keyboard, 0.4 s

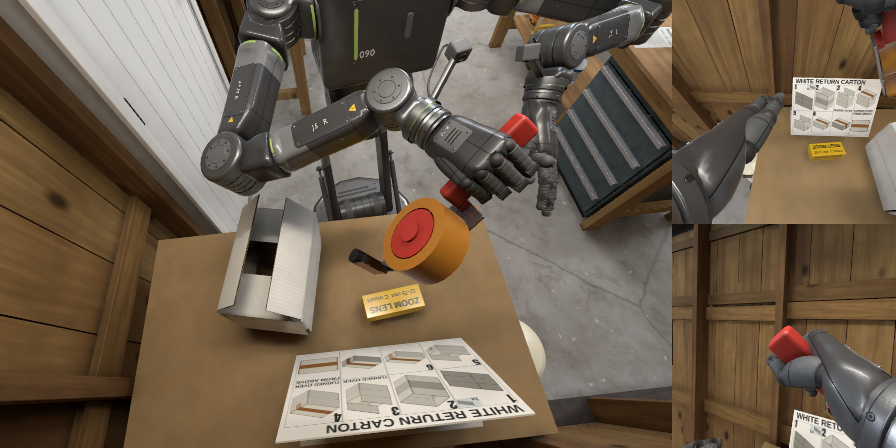R 235 355 230, 77 48 -41, 4 -69 -72, 0, tips 45 63 100, 20 35 75, 5 32 75, -8 27 73, -18 27 79. L 283 510 359, -53 81 -25, -42 0 91, 30, tips 55 -104 75, 27 -143 96, 5 -153 102, -18 -145 97, -40 -123 85. Base. Camera 874, -4 89 45, 100 4 0

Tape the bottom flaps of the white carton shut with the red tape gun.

B -2 17 -13.6
